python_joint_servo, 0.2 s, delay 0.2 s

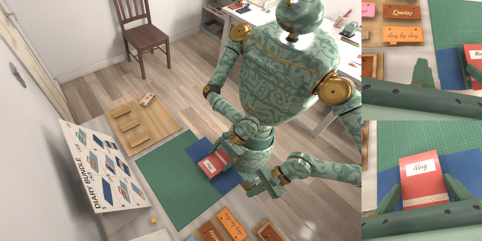R joints 57 -8 -77 87 43 -119 -62, 499 108 46, 68 -1 -73, -2 -100 0, 89. L joints 34 68 -37 124 63 -67 -126, 513 302 90, 65 -18 -74, -27 -96 0, 0. Torso joints 291. Base. Camera 879 345 870, -36 -50 -79, -81 58 0
right.servo_j([1.000, -0.135, -1.335, 1.527, 0.758, -2.081, -1.080])
right.gripper.move(0.089)
left.servo_j([0.599, 1.187, -0.644, 2.167, 1.100, -1.163, -2.201])
left.gripper.move(0.000)
torso.move(0.291)
base.move(0.000, 0.000, 0.000)

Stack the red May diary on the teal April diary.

right.servo_j([0.996, -0.135, -1.358, 1.503, 0.736, -2.042, -1.080])
right.gripper.move(0.083)
